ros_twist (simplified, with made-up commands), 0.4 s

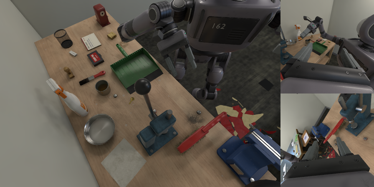R 481 -215 286, 63 52 -57, 19 -82 -54, 60. L 375 71 359, -30 -95 -7, -95 30 2, 94. Camera 811 -291 692, -45 -13 -88, -18 98 -6

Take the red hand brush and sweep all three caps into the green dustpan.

right_twist: {linear: {x: 0.071, y: 0.067, z: -0.103}, angular: {x: -0.18, y: 0.47, z: -0.48}}
right_gripper: {position: 0.060}
left_twist: {linear: {x: 0.000, y: 0.000, z: 0.000}, angular: {x: 0.00, y: 0.00, z: 0.00}}
left_gripper: {position: 0.094}
